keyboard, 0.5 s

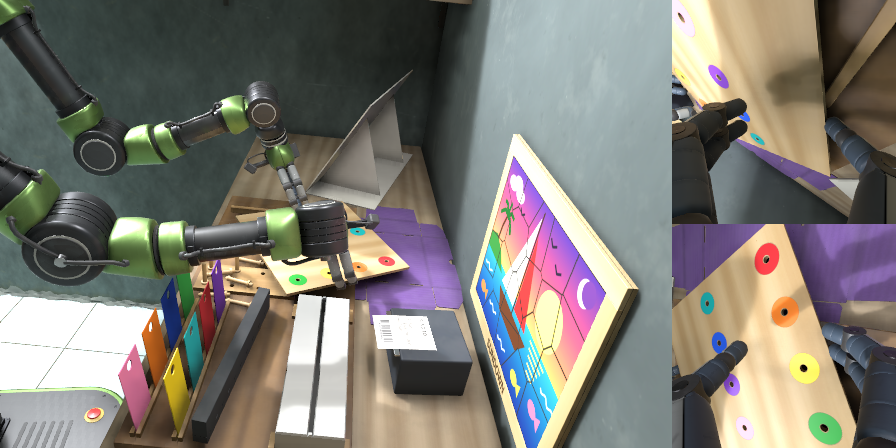R 63 549 812, 28 85 45, 18 41 -89, 76, tips 0 -45 145, 12 44 146, -12 51 146. L -35 549 1017, 42 82 -39, -8 46 88, 75, tips 0 49 145, 12 -44 147, -12 -44 147. Base. Camera 614, 5 50 86, 100 -9 0

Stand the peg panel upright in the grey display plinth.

R> a3 r2 w30 q3 l1 x15 middle 0 -6 -2 L> a47 r3 w9 k1 q5 l2 x17 thumb 0 -4 0
